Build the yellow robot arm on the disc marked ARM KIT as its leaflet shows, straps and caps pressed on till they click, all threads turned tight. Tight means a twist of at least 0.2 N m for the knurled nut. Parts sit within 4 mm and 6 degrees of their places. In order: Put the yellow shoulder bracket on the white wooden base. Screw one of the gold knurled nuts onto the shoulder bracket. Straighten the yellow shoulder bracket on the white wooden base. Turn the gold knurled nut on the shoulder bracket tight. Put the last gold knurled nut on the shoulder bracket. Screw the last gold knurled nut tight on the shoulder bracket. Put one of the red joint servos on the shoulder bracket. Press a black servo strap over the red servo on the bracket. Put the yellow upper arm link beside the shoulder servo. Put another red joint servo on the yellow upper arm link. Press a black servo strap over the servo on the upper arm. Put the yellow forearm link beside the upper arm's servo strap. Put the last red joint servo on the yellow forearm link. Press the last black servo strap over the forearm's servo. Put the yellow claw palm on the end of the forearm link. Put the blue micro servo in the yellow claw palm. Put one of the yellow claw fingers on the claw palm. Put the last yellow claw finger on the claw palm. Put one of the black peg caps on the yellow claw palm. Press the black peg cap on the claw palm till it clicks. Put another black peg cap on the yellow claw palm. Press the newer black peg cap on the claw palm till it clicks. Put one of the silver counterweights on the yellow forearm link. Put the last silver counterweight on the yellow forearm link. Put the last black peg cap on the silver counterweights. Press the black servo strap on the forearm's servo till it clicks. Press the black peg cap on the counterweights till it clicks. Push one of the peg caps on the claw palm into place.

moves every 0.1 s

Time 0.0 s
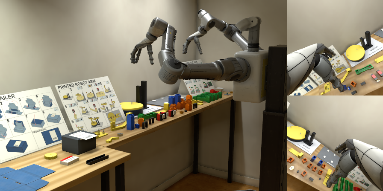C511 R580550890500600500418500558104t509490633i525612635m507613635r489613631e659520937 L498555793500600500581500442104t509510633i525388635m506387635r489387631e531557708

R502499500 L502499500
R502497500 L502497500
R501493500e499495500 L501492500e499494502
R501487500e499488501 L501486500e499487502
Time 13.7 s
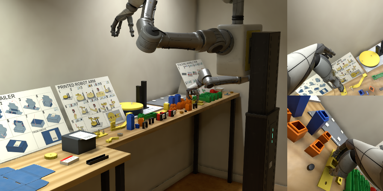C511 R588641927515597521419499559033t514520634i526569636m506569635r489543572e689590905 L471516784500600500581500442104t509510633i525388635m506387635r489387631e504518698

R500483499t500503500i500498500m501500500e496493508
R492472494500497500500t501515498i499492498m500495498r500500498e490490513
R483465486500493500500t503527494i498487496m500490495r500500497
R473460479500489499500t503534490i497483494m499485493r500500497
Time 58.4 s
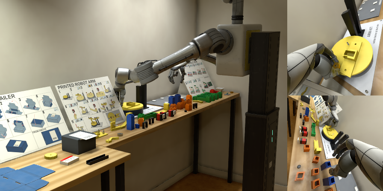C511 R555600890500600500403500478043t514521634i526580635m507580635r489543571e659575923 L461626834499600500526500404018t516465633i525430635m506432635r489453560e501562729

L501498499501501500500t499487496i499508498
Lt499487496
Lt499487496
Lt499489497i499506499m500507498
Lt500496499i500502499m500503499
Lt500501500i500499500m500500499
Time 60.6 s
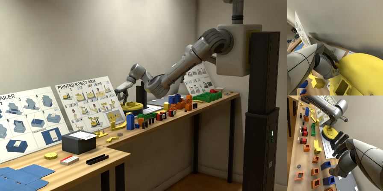C511 R555600890500600500403500478043t514521634i526580635m507580635r489543571e659575923 L461626834500600500593500537019t516466634i525431635m506432635r489457568e517587761

L500499497501555500500t501484495i499507498m500506497r500500497
L500499497501556500500t501484495r500500497e484481444
L500499497501556500500t501485495m500506498r500499497
L500499498501556499500t501485495r500499497
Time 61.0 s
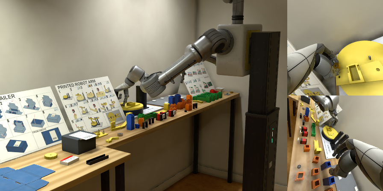C511 R555599889500600500402500478043t514521634i526580635m507580635r489543571e659575923 L461626834499600499590500457018t516466634i525431635m506432634r489456565e510579737

L500499498501556499500t501485495r500499497
L500499498501554499500t500488496i499506498m500505498
L500498498502542499500t500496499i500502499m500502499r500500501
L500498498502525499500t500501500i500499500m501500500
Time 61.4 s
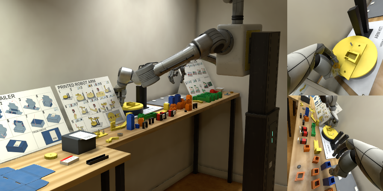C511 R555600889500600500402500478043t514521634i526580635m507580635r489543571e659575923 L461626834499600499537500407019t516466633i525430635m506431634r489455562e502564729

L500498499501504500500m500499500e496492501
L501498499500485500500t500501500e504509501
L502499499500466499500i499500500
L502500500500452500500
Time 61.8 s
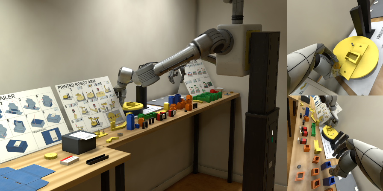C511 R555599889500600500403500478043t514521634i526580635m507580635r489543571e659575923 L461626833501600500553499415022t516467633i525428635m506430635r489455563e504567728

L501500501500446501500
L501499501500445501500i500501500
L501499501500444501500
L501500501499445501500e514520556
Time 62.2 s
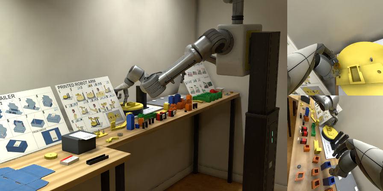C511 R555599889500600500403500478043t514521634i526580635m507580635r489543571e658575923 L461626834501600502598499481022t516468634i525429635m506430635r489455563e512583742

L501499501498445501500
L501499501498446501500t500501500i501500500m501500500r500501508
L502499501498458500500i501503500m501502501
L502499500498474500500t500496499i500501500m501500500r500500505e505495534
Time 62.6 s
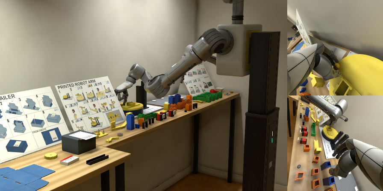C511 R555600890500600500403500478043t514521634i526580635m507580635r489543571e658575923 L461626834500600502585499552024t515470634i526430635m507431635r489457570e518587765

L501499499498496500500t501489498i499503499m500503499r500499499
L501499499499516500500t501483496i499506498m500506497r500500497
L500499498500534500500t501485497r500500497
L499499498500548500500t501486496i499507498m500506498r500500497e485494448
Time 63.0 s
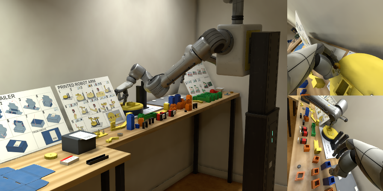C511 R555600890500600500403500478043t514521634i526580635m507580635r489543571e659575923 L461626834500600500593500537019t516467634i525431635m507432634r489456568e516586760

L500499498500555500500t501485495r500500497
L500499498501556500500t501485495r500500497
L500499498501556499500t501486496r500499497e485475450
L501499498501556499500t501486496r500499497
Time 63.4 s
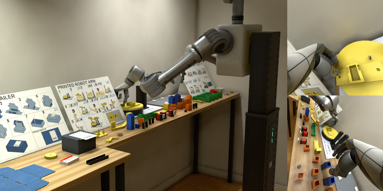C511 R555599889500600500402500478043t514521634i526580635m507580635r489543571e659575923 L461626834500600499590500457018t516466634i525431635m507432634r489456564e509579737

L501499498501556499500t500486496r500499497
L501499498502554499500t500486496
L501499498502542499500t500487496r500499498e482462493
L501498499502527499500t500487496
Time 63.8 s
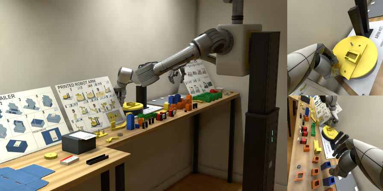C511 R555599889500600500402500478043t514521634i526580635m507580635r489543571e659575923 L461626834499600499537500407018t516466634i525430635m507432635r489454561e502563728

L501498499501514499500t500487496r500499499
Lt500487496
Lt500487496
Lt500487496
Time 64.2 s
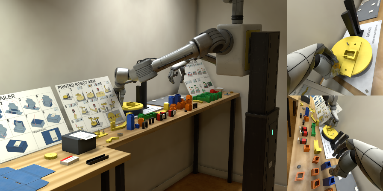C511 R555600889500600500403500478043t514521634i526580635m507580635r489543571e659575923 L461626834500600500526500403019t516466634i525430635m506431635r489454560e500559729

Lt500490497i500506499m499505498
Lt500496499i500502499m500502499
Lt500501500i499500500m501500500
L501499499500491500500i499500500m501500500
L501499499500479500500t500501500i500499500m500499500
L502500500500465500500
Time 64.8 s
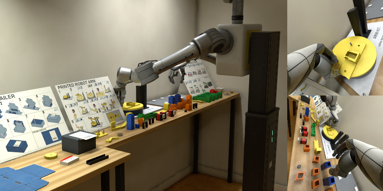C511 R555599889500600500403500478043t514521634i526580635m507580635r489543571e659575923 L461626833501600500545500411023t516467634i525428635m507429635r489454560e502563728

L502500500500452501500
L501499501500446501500
L501499501500444501500
L501499501499444501500t500501500r500500501e515528549
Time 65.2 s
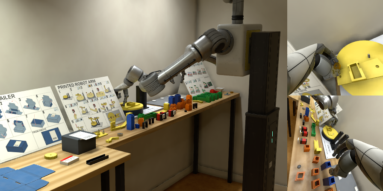C511 R555599889500600500403500478043t514521634i526580635m507580635r489543571e659575923 L461626834501600501595499470023t516468634i525428635m507429635r489454560e510579737

L501500501498444501500i500501500
L501499502498444501500i500502500
L501499501498446501500t500501500i501500500m500501500r500503511e514507564
L501498500498458501500i500503500m500503500
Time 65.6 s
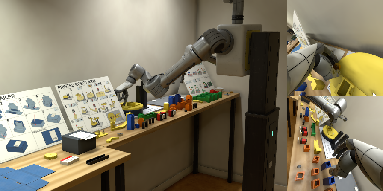C511 R555600890500600500403500478043t514521634i526580635m507580635r489543571e658575923 L461626834501600501588499547025t515470634i526429635m507430635r489456567e516586760

L501498500498474501500t500497500i500501500m500501500
L501499499499495501500t501491498i499502499m500502499r500499500
L501499499499516501500t501485497i499505499m499505498r500500497
L501499498500535500500t501484495i499506498m499508497r500500497e489497463
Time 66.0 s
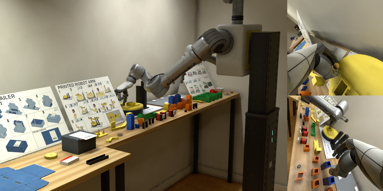C511 R555600890500600500403500478043t514521634i526580635m507580635r489543571e659575923 L461626835500600500590500544019t516466634i525431635m506431635r489456569e517586765

L500499497500548500500t501486496r500500497
L500499497500554500500t501486496i499507498m500509497r500500497e484487443
L500499497501555500500t501485496r500500497
L500499497501555499500t500485496m500508497r500499497
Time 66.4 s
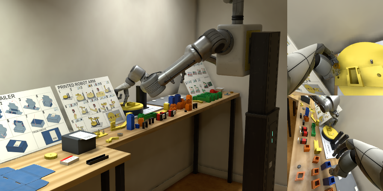C511 R555599889500600500402500478043t514521634i526580635m507580635r489543571e659575923 L462626834499600499594500467018t516466634i525432635m506431635r489456565e511581742

L500499497501556499500t500485496r500499497e483468458
L500499497501556499500t500486496r500499497
L500499497501554499500t500489497i500505499m500506498
L500499498502542499500t500496499i500502500m500503499r500500501
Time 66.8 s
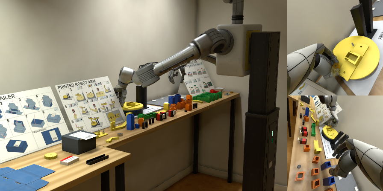C511 R555599889500600500402500478043t514521634i526580635m507580635r489543571e659575923 L461626834499600499542499409019t516466634i525431635m506431635r489455562e503565729

L500498498502525499500t500501500i499500500m500501500
L500498498501504499500i499500500m500499500
L500499499501484500500t500501500i500499500
L501499499500466500500t500501500
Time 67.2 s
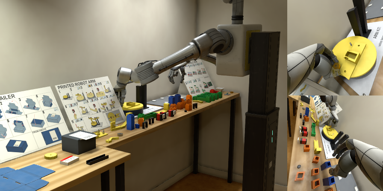C511 R555600889500600500403500478043t514521634i526580635m507580635r489543571e659575923 L461626834500600500546500411022t516468634i525429635m506429635r489455564e502563728

L501499500500452500500i500500499m500500499
L501499500500446501500
L501500501500445501500e516533538
L501499501500444501500
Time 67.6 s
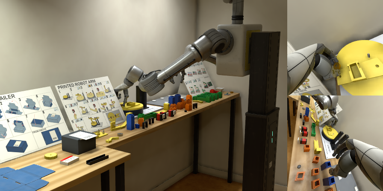C511 R555599889500600500403500478043t514521634i526580635m507580635r489543571e658575923 L461626834501600501595500470023t515469634i525429635m506429634r489455564e509578737

L501499501499444501500
L501499501498445501500e514514562
L501498501498446501500t500501500i500498501m500500501r500502508
L501498501498458501500i501501501m500503501
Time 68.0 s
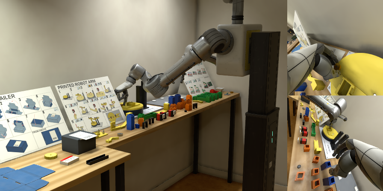C511 R555600890500600500403500478043t514521634i526580635m507580635r489543571e658575923 L461626834500600502588499547026t515471634i525428635m506429635r489457568e516585760

L502499501498474500500i501502501
L501499500499496500500t500499500i500499500m501500500
L501499499499516501500t501493499i499501499m500502499r500499499e493497485
L501499498500534501500t501488498i499505499m500505498r500500497
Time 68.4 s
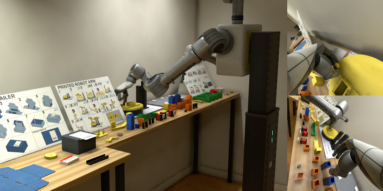C511 R555600890500600500403500478043t514521634i526580635m507580635r489543571e659575923 L461626834499600500590501544021t516467634i525430635m507431635r489456571e516585764

L500499498500548500500t501483495i499508498m500508497r500500497
L500499498500554499500t501484495m500508497r500500497e484486444
L500499498501555499500t501484495i499506498m500508497r500500497
L500499498501556499500t501485496r500500497
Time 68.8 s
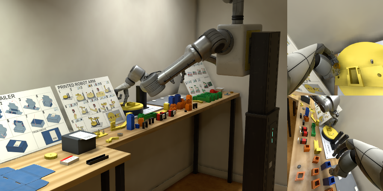C511 R555599889500600500402500478043t514521634i526580635m507580635r489543571e659575923 L461626834500600499594500467018t516466634i525431635m507432635r489457566e510580742

L501499498501556499500t501486496r500500497e484469459
L501499498501556499500t501486496r500499497
L501499498502554499500t500487496r500499497
L501498498502541499500t500488496r500499497
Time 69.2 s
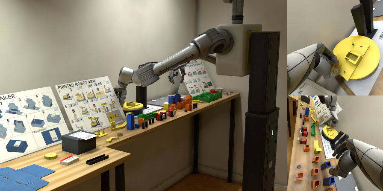C511 R555600889500600500402500478043t514521634i526580635m507580635r489543571e659575923 L461626834499600499542500409018t516466634i525431635m507431635r489456562e502565729

L501498498502526499500t500488497r500499498
L501498499501514499500t500489497r500499499
Lt500488497r500498499
Lt500489497i499506499m500508497
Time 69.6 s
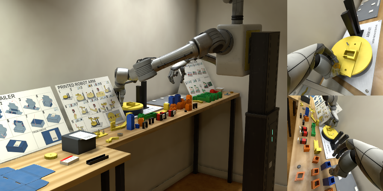C511 R555600889500600500403500478043t514521634i526580635m507580635r489543571e659575923 L461626834500600500525500403019t516465634i525430635m507431635r489453560e500558729

Lt500489497
L501499499500500500500t500490497m500507498
Lt500490497
Lt500490497m500508497
Lt500490497
Lt500491497i499505498m500507497
Lt500496499i500502499m500503499
Lt500500501i500499500m500500501
L501499499500493500500t500501500m500499500
L501499499500482500500
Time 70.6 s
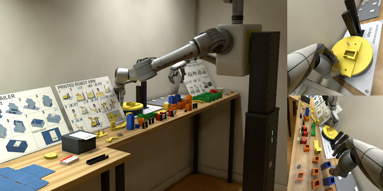C511 R555599889500600500403500478043t514521634i526580635m507580635r489543571e659575923 L461626834500600500529500404021t516467634i526429635m507429636r489453560e500559728

L502499500500468500500t500501499i500499500m500499499
L502500500500454500500t500502500i500498500m500499500
L501500501500447501500
L501499501500445501500m500499500
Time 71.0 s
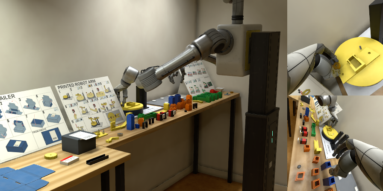C511 R555599889500600500403500478043t514521634i526580635m507580635r489543571e659575923 L461626833501600500579500439025t515468634i526427635m507428636r489453560e507573732

L501499501499444501500t500501500i500501500r500501503
L501499501499444501500t500501500r500501505e514522556
L501499502498445501500t500502500r500501506
L501498502498445501500i500501500m500501500r500502508
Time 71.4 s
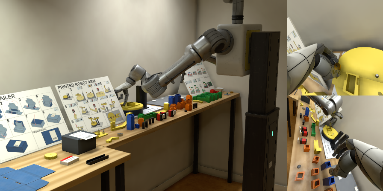C511 R555599889500600500403500478043t514521634i526580635m507580635r489543571e658575923 L461626834501600502598499518027t515471634i526428635m507427636r489454565e513584752

L502499501498456501500i500504500m500505500r500502506
L502499501498471501500t500496499i500502499m500502499e506497537
L502499499499491500500t501490498i499504499m500504498r500500499
L501498499499512500500t501484496i499506498m499506497r500500497
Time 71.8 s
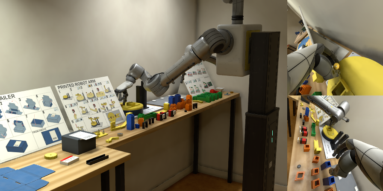C511 R555600890500600500403500478043t514521634i526580635m507580635r489543571e658575923 L461626834500600501581500558021t516468633i526430635m507431635r489456571e517585767

L500499498499531500500t501484496i499507498m499507498r500500497
L500499498500546500500t501485496i499507498r500500497
L500499498501554500500t501486496i499508498r500500497e484487443
L500499498501556500500t501485496r500500497
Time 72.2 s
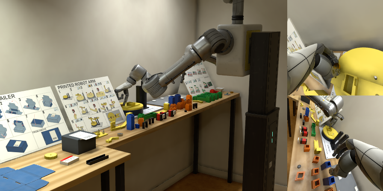C511 R555599890500600500403500478043t514521634i526580635m507580635r489543571e659575923 L461626834499600500600501502018t516467634i525431635m506433634r489456566e512583749

L501499498501556499500t501485496r500499497
L501499498501556499500t500485496r500499497e484470457
L501499498501556499500t500486496r500499497
L501499498501555499500t500488496i499507498m500505498
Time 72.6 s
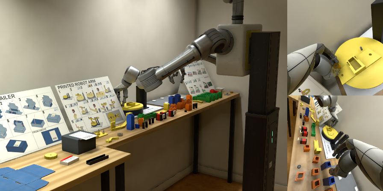C511 R555599889500600500402500478043t514521634i526580635m507580635r489543571e659575923 L461626834500600499568499427018t516466634i526431635m506432635r489455562e505570731

L500499498502545499500t500495498i500503499m500502499r499500500
L500499498502530499500t500501500i500501500m500501500r500500502
L501498499501509500500i499500500m500499500
L501498499501488500500t500501500i500499500
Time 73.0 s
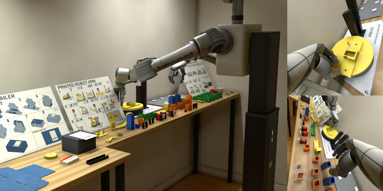C511 R555600890500600500403500478043t514521634i526580635m507580635r489543571e659575923 L461626834499600500531500405021t516467634i526429635m506431635r489455563e500559728

L502499499500469499500t500501500m500499500
L502500499500455500500
L501500501500447501500
L501500501500444501500m500501499e516535536
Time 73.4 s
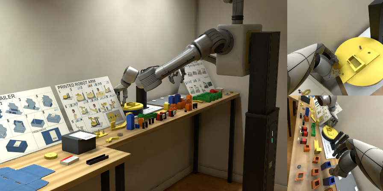C511 R555599889500600500402500478043t514521634i526580635m507580635r489543571e659575923 L461626833501600500579500439023t516468634i526428635m506430635r489455564e506573732

L501499501500444501500i499501499
L501499501499445501500
L501499502499445501500e514516561
L501499502498445501500t500501500i500498501m501498501r500502506
